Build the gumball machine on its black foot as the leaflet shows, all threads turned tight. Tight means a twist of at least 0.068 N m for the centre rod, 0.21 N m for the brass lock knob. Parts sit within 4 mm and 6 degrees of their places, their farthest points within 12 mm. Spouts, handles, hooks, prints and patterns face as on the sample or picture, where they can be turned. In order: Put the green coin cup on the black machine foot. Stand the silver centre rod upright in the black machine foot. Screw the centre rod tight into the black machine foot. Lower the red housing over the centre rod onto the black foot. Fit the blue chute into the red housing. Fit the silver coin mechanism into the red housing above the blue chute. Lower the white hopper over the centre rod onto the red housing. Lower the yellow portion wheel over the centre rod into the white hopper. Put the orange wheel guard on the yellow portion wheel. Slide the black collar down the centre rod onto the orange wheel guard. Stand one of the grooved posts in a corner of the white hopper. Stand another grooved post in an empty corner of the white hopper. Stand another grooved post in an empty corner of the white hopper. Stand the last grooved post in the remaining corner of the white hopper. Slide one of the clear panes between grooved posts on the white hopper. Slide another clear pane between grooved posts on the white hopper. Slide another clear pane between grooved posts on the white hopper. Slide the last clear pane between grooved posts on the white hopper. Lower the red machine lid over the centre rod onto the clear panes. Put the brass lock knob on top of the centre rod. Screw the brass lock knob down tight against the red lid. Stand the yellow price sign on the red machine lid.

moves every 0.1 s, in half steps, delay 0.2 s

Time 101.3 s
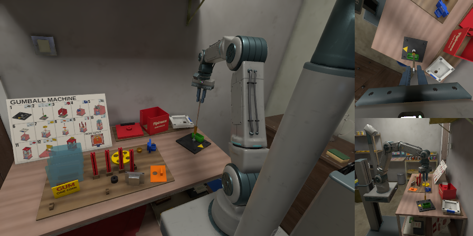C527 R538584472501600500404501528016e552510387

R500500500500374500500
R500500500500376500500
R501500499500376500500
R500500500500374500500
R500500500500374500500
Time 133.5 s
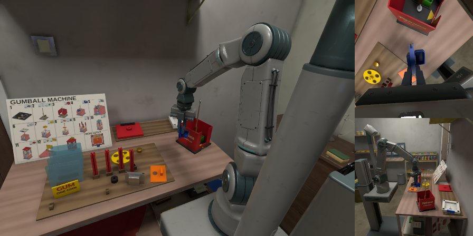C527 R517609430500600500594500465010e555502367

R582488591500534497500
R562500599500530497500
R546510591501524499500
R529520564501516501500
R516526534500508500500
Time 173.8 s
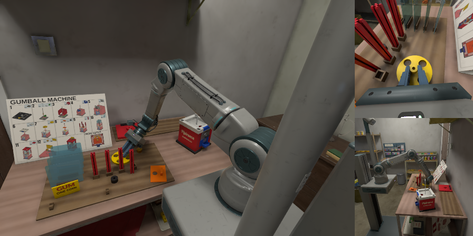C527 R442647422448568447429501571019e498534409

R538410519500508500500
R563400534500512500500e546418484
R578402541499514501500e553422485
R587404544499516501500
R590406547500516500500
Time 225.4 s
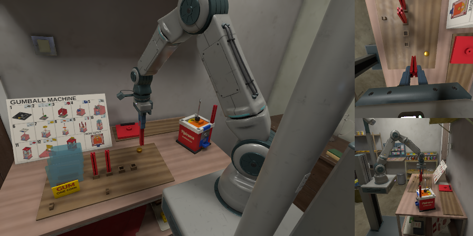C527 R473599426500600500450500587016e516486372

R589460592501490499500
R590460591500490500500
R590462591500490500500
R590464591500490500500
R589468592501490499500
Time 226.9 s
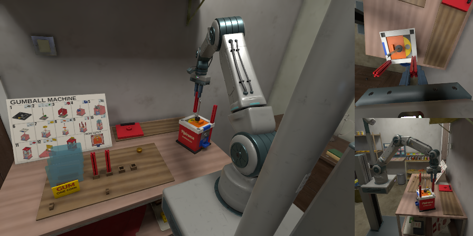C527 R538585493500600499430501572016e540500409

hold
hold
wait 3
R499500499
hold
R499498499
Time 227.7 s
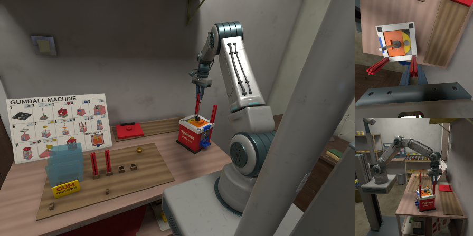C527 R539587494501600500430501572016e540501410

hold
hold
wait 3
R500502500
R500506503
R500510503
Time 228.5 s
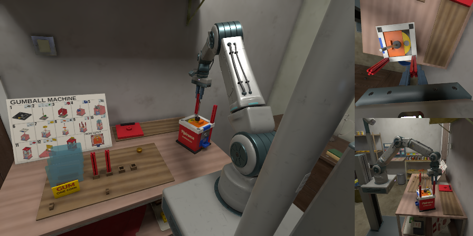C527 R539587494501600500430501572016e540501410

R499510501
R500510500
R500510500
R500512500
R500512500
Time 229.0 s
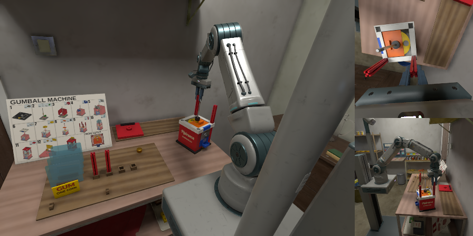C527 R539590494501600500430501572016e540502411

R500510500
R500510500
R500510500
R500510500
R500510500
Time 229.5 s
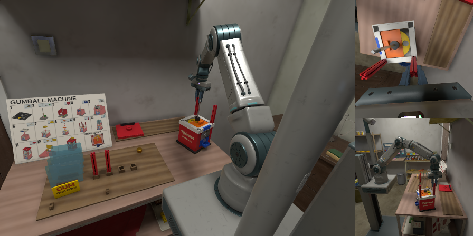C527 R539593494501600500430501572016e540503412

R500510500
R500510500
R500500500
hold
hold
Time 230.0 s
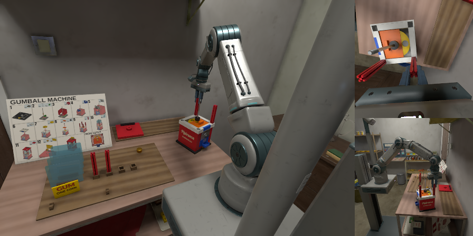C527 R539594494501600500430501572016e540503412

hold
hold
hold
R500500500500500500521
hold
hold
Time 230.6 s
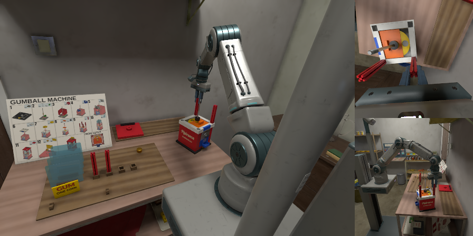C527 R539594494501600500430501572019e540503412

hold
hold
hold
hold
R500482500
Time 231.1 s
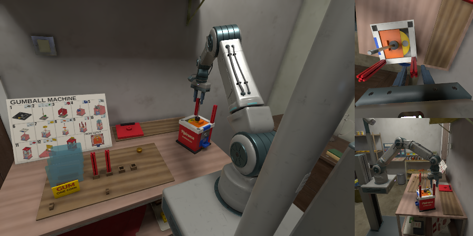C527 R539594494501600500430501572037e540503412

R499462499
R497442497
R492436491
R476448476500502500500
R454468455500504500500
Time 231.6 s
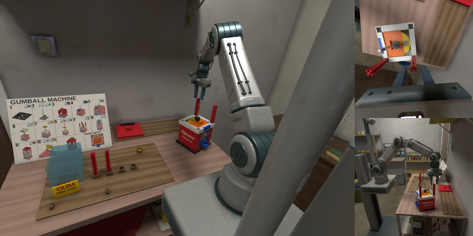C527 R538584493501600500430501572037e540500409

R429494432500508500500
R414512419500510500500
R407522409500510500500
R407526406500510500500
R405526408500510500500
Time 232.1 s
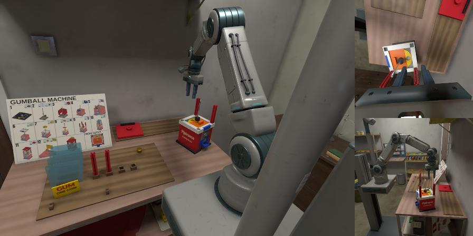C527 R520583477501600500435500576037e533491396

R405528408500510500500
R405526408500510500500
R405526408499512501500
R405526408499512501500
R405528408500510500500
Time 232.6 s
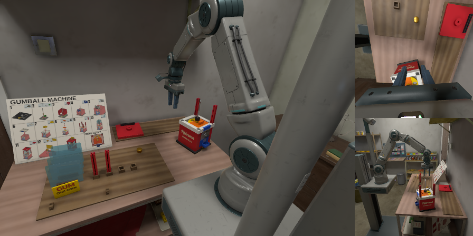C527 R496590453501600501443500582037e525486382

R404528406500510500500
R404526406500510500500
R405526408499510501500
R405526408499510501500
R405528408500510500500
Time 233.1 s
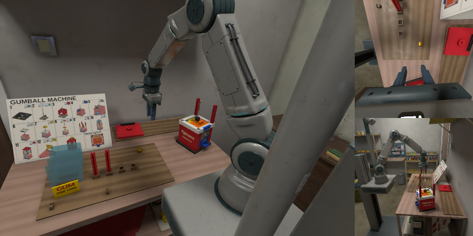C527 R472597429501600501450499587037e515486372

R405528408500510500500
R405528408500512500500
R408528411499512501500
R418536418499510501500
R432540432500506500500
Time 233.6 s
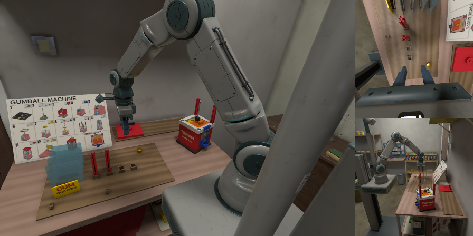C527 R447604406501600501459500591037e503492363

R456540457500504500500
R478534477
R493522493
hold
hold
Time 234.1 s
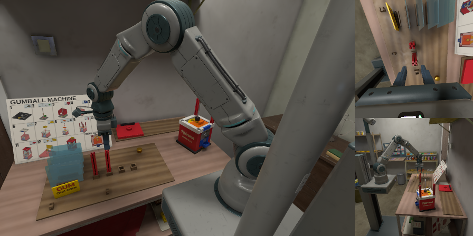C527 R437613395501600501463500593037e494498359

hold
hold
hold
hold
R501500501
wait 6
R497514503500504500500
R496530504500506500500
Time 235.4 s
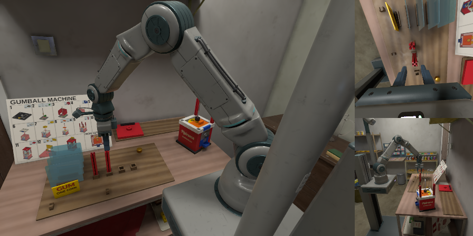C527 R437613395501600501463500593037e494498359

R496546504500506500500
R496554501
R500548500
R500536500
R500518500
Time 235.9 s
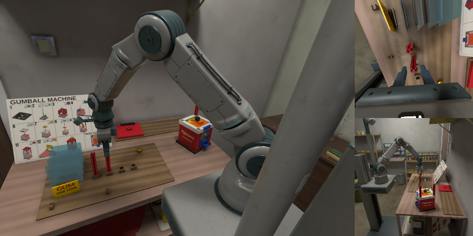C527 R436624396501600500466500594037e489504361

hold
R500500500
R500500500500500500463
hold
hold
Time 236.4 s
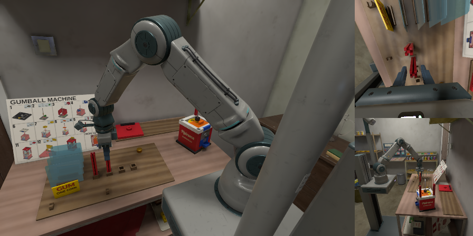C527 R436626396501600501466500594028e488505361

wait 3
R501480499
R503460500
R507440502
R517434509500498500500
R542432523500494500500
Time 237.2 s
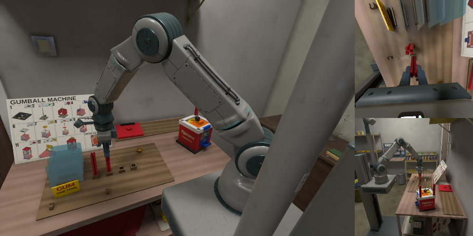C527 R436621396501600501466500594016e491501360

R571438539500492500500
R598450553500490500500
R609460559500488500500
R614466560500486500500
R615466561500486500500
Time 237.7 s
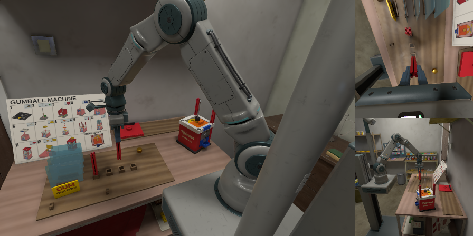C527 R452606404500600501460499592016e506489363

R616466563500486500500
R615466561499486499500
R615466561500486497500
R614468560501486499500
R615468561500486500500
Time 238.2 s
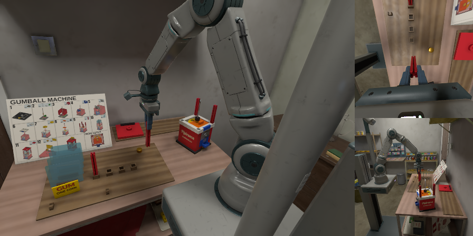C527 R482597420500600500449500586016e524481367

R615466561500486500500
R613466563500486500500
R614466560501486499500
R615468561501486499500
R614470560501486499500
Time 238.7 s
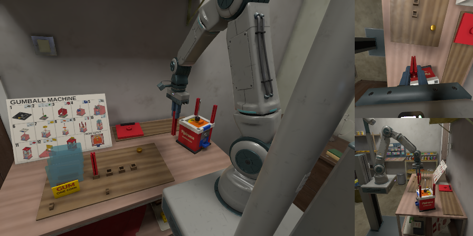C527 R511589435499600500438499579016e538477370

R601484553499488499500
R583496545499490499500
R553512529
R529520516
R511518506
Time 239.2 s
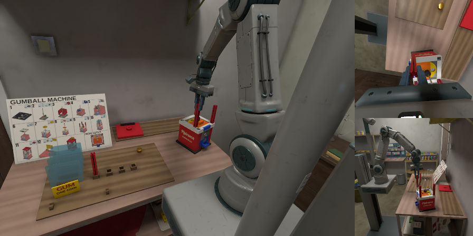C527 R536585449500600500430500572016e543478376

hold
R499500499500498500500
hold
hold
hold
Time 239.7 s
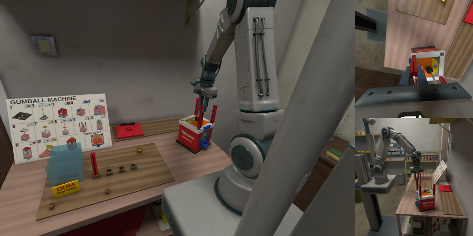C527 R539588450500600500430500571016e543479378

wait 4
R501500501
R500504503
R497506503
R497510503
R499510501
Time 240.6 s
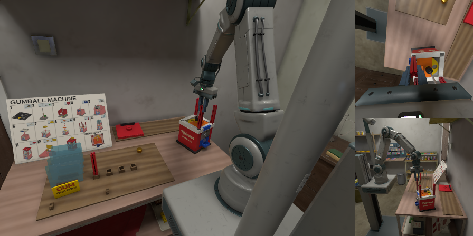C527 R538588450500600500429500571016e542479378

R500510500
R501510499
R500510500
R500510500
R500510500
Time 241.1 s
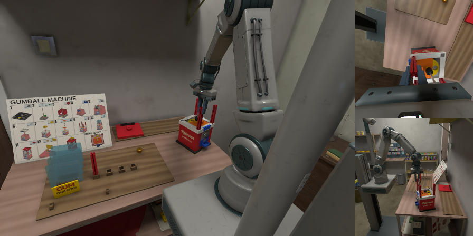C527 R538591450500600500429500571016e542480380

R500510500
R500510500
R500510500
R500512500
R500510500
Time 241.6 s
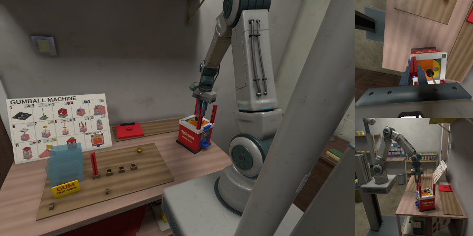C527 R538594450500600500429500571016e541480381

R500500500
hold
hold
hold
hold
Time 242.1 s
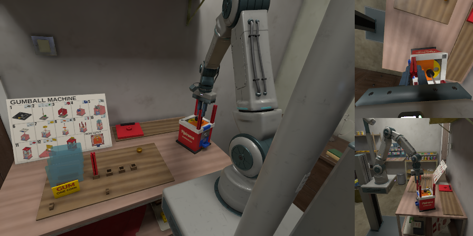C527 R538594450500600500429500571016e541481381

hold
R500500500500500500521
hold
hold
hold
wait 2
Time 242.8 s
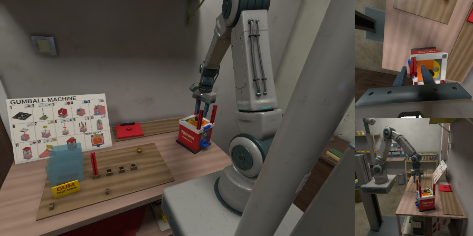C527 R538594450500600500429500571037e541481381

R500496500
R500480500
R500462500
R497444497
R490438496500502500500
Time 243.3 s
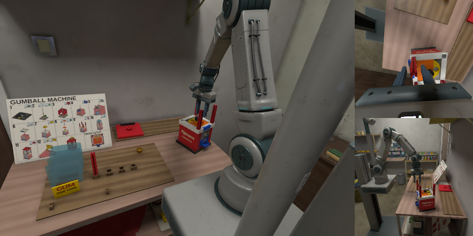C527 R538592450500600500429500571037e542480379

R468450484500504500500
R443472469500506500500
R413498453500508500500
R393514444500510500500
R384524440500512500500
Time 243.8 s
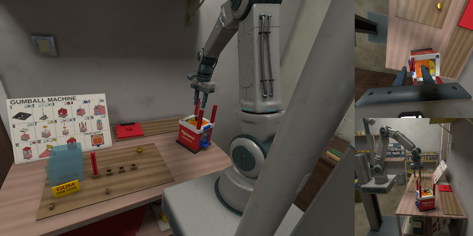C527 R530580446500600500432500573037e542476371

R382528439500512500500
R381530437500512500500
R381530437500512500500
R382530439499512501500
R384530437500512503500
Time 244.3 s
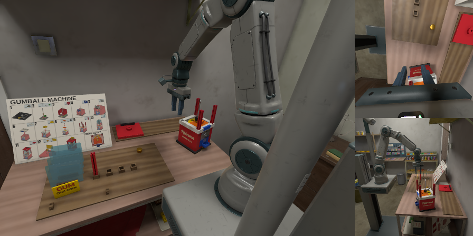C527 R500587431501600501440500580037e533477367

R384530437501512501500
R382530439500512500500
R381530437499512501500
R382530439499512501500
R384528437501510501500
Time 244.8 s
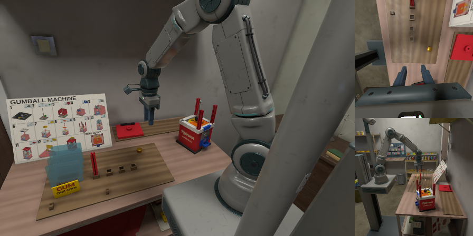C527 R470595415501600501449500586037e517483365

R384528437500510500500
R384530437500512500500
R386532440499512501500
R396538444500510503500
R415542455501508501500
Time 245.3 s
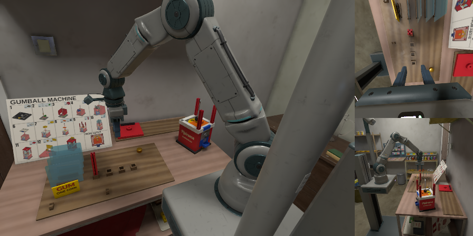C527 R440602399501600501458500591037e499494360

R444542471500506500500
R471536487
R492520497
R500506500
hold
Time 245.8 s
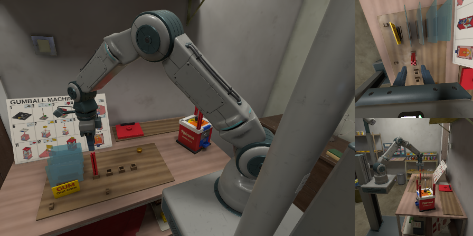C527 R424612391501600501463500593037e488504358

hold
hold
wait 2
R500516500500502500500
R500532500
R500550500500502500500
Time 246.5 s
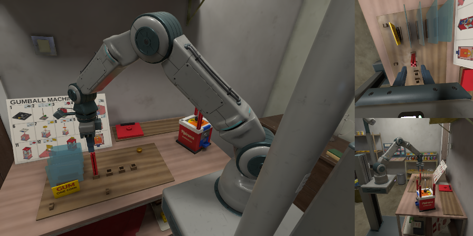C527 R424613391501600501463500593037e488504358

R500556500
R501550499
R501538499
R500520500
hold
